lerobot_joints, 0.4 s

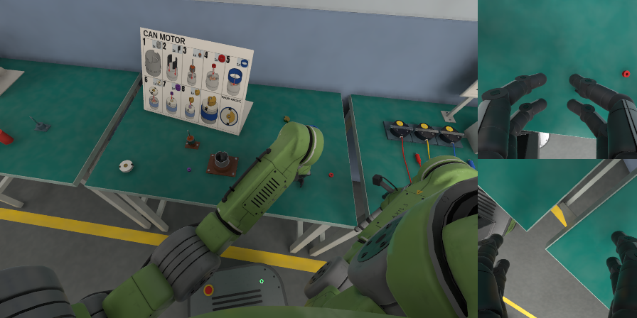R joints 59 -55 90 74 126 141 125, 236 -444 43, 2 0 -100, 54 -84 1, 126, tips 18 -74 147, 18 74 147, -18 74 147, -18 -74 147. L joints -55 -7 76 44 134 118 -80, 398 -208 85, 25 -17 -95, -8 -98 15, 26, tips 18 21 147, 18 -21 147, -18 -21 147, -18 21 147. Torso joints 632. Base. Camera 100 -11 684, 52 -8 -85, -15 -99 0
{"right_j1.pos": 58.5, "right_j2.pos": -54.8, "right_j3.pos": 90.4, "right_j4.pos": 74.3, "right_j5.pos": 126.3, "right_j6.pos": 140.9, "right_j7.pos": 124.5, "right_grip.pos": 100, "right_thumb_x.pos": 18.4, "right_thumb_y.pos": -73.8, "right_thumb_z.pos": 146.7, "right_index_x.pos": 18.4, "right_index_y.pos": 73.7, "right_index_z.pos": 146.7, "right_middle_x.pos": -18.4, "right_middle_y.pos": 73.7, "right_middle_z.pos": 146.7, "right_ring_x.pos": -18.4, "right_ring_y.pos": -73.7, "right_ring_z.pos": 146.7, "left_j1.pos": -54.9, "left_j2.pos": -7.4, "left_j3.pos": 75.5, "left_j4.pos": 44.4, "left_j5.pos": 134.0, "left_j6.pos": 118.3, "left_j7.pos": -79.9, "left_grip.pos": 21, "left_thumb_x.pos": 18.4, "left_thumb_y.pos": 21.4, "left_thumb_z.pos": 147.1, "left_index_x.pos": 18.4, "left_index_y.pos": -20.9, "left_index_z.pos": 146.8, "left_middle_x.pos": -18.4, "left_middle_y.pos": -21.2, "left_middle_z.pos": 146.7, "left_ring_x.pos": -18.4, "left_ring_y.pos": 21.1, "left_ring_z.pos": 146.7, "t1.pos": 631.8, "forward.pos": 0.0, "left.pos": 0.0, "turn_left.pos": 0.0}

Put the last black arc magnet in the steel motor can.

{"right_j1.pos": 58.4, "right_j2.pos": -55.1, "right_j3.pos": 90.4, "right_j4.pos": 74.6, "right_j5.pos": 126.3, "right_j6.pos": 141.0, "right_j7.pos": 124.6, "right_grip.pos": 100, "right_thumb_x.pos": 18.4, "right_thumb_y.pos": -73.8, "right_thumb_z.pos": 146.7, "right_index_x.pos": 18.4, "right_index_y.pos": 73.6, "right_index_z.pos": 146.7, "right_middle_x.pos": -18.4, "right_middle_y.pos": 73.6, "right_middle_z.pos": 146.7, "right_ring_x.pos": -18.4, "right_ring_y.pos": -73.6, "right_ring_z.pos": 146.7, "left_j1.pos": -65.4, "left_j2.pos": 10.9, "left_j3.pos": 63.3, "left_j4.pos": 31.0, "left_j5.pos": 122.4, "left_j6.pos": 118.7, "left_j7.pos": -67.9, "left_grip.pos": 21, "left_thumb_x.pos": 18.3, "left_thumb_y.pos": 21.5, "left_thumb_z.pos": 147.1, "left_index_x.pos": 18.4, "left_index_y.pos": -20.7, "left_index_z.pos": 146.8, "left_middle_x.pos": -18.4, "left_middle_y.pos": -20.8, "left_middle_z.pos": 146.7, "left_ring_x.pos": -18.4, "left_ring_y.pos": 20.8, "left_ring_z.pos": 146.7, "t1.pos": 631.8, "forward.pos": -0.1, "left.pos": 0.0, "turn_left.pos": 0.0}
